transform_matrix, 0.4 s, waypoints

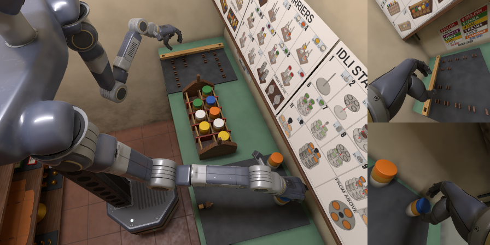R 672 -360 102, 12 -18 -98, 99 -6 14, 53, tips 15 13 124, 24 81 125, 6 82 125, -10 40 66, -22 39 59. L 425 457 191, 26 5 -96, -84 -47 -25, 45, tips 15 -17 124, 24 -77 125, 6 -77 125, -10 -41 66, -22 -39 59. Base. Camera 308 -485 944, 6 52 -85, 97 -22 -6
right matrix: 0.080 0.989 0.125 0.672 0.982 -0.057 -0.181 -0.360 -0.171 0.137 -0.976 0.102; gripper: 0.053; thumb: 0.015 0.013 0.124; index: 0.024 0.081 0.125; middle: 0.006 0.082 0.125; ring: -0.010 0.040 0.066; little: -0.022 0.039 0.059
left matrix: 0.466 -0.845 0.262 0.425 -0.881 -0.472 0.046 0.457 0.084 -0.252 -0.964 0.191; gripper: 0.045; thumb: 0.015 -0.017 0.124; index: 0.024 -0.077 0.125; middle: 0.006 -0.077 0.125; ring: -0.010 -0.041 0.066; little: -0.022 -0.039 0.059
base: 0.000 0.000 0.000

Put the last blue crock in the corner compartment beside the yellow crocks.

right matrix: 0.081 0.989 0.126 0.671 0.982 -0.057 -0.181 -0.360 -0.172 0.138 -0.975 0.088; gripper: 0.037; thumb: 0.016 0.025 0.123; index: 0.023 0.074 0.124; middle: 0.006 0.075 0.124; ring: -0.010 0.041 0.063; little: -0.021 0.039 0.057
left matrix: 0.467 -0.845 0.262 0.425 -0.880 -0.472 0.046 0.457 0.084 -0.252 -0.964 0.191; ring: -0.010 -0.041 0.067; little: -0.022 -0.039 0.060
